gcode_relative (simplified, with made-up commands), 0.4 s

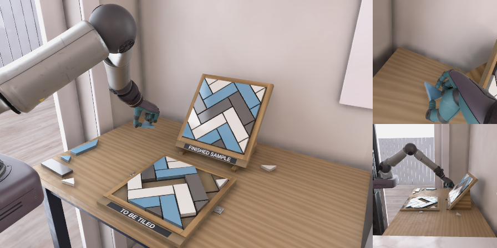R 673 -13 52, 7 13 -99, 90 -45 1, 20, tips 17 22 107, 17 69 108, 7 45 65, -10 42 58, -22 41 52. Base. Camera -192 -581 501, 84 38 -40, 41 -91 0

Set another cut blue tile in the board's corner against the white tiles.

G91 G1 X-104.1 Y-40.6 Z0.4 A0.1 B-0.3 C-8.1 S4.8
